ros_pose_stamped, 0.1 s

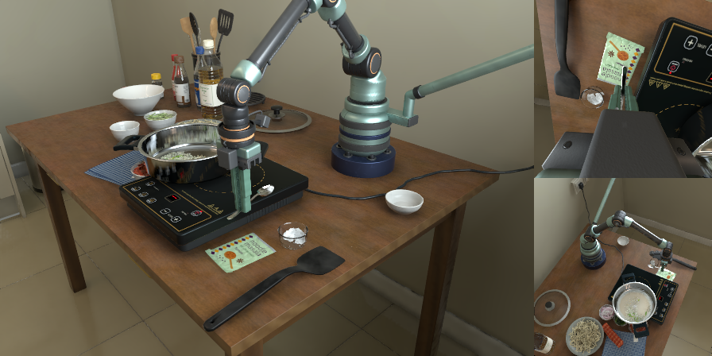R 481 79 95, -2 0 -100, 16 -99 0, 7. Camera 948 721 556, -57 -69 -45, -76 65 -3
pose: {position: {x: 0.4812, y: 0.0791, z: 0.0955}, orientation: {x: 0.997, y: 0.081, z: -0.012, w: 0.001}}
gripper: {position: 0.0066}

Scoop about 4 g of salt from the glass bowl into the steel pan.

pose: {position: {x: 0.4855, y: 0.0319, z: 0.1174}, orientation: {x: 0.999, y: 0.032, z: -0.012, w: 0.000}}
gripper: {position: 0.0000}
